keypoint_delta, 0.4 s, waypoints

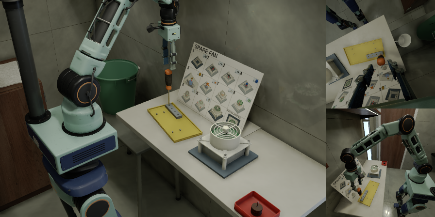R 25 705 1494, 1 100 1, -46 -1 89, 52. Base. Camera 955, 0 54 84, 100 0 0

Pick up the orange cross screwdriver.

R497538502503501501503501501 B500500500
